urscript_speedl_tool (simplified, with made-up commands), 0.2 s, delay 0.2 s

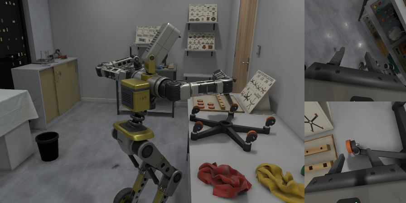R 552 507 1582, 47 88 -7, -14 0 -99, 68. L -75 453 1967, 30 93 22, 60 0 -80, 62. Base. Camera 634, 0 31 95, 100 0 0

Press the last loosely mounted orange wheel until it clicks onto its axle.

right: speedl(in_tool([0.000, 0.000, 0.000, 0.00, 0.00, 0.00]), a=5)
right: rq_move(98)
left: speedl(in_tool([0.000, 0.000, 0.000, 0.00, 0.00, 0.00]), a=5)
left: rq_move(112)
set_base([0.000, 0.000, 0.00])
